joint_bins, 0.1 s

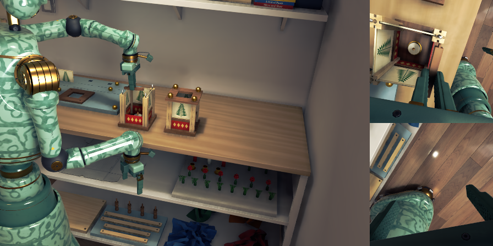R joints 6 -1 11 102 136 123 126, 371 -297 681, 0 0 -100, 0 -100 0, 110. L joints 105 4 -97 73 127 -98 49, 529 -33 990, 5 -6 -100, -76 -65 0, 11. Torso joints 306. Base. Camera -242 -1365 1625, 56 68 -47, 79 -61 6

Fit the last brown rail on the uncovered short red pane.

128 128 128 128 128 128 128 255 125 128 127 129 125 131 128 1 128 128 128 128
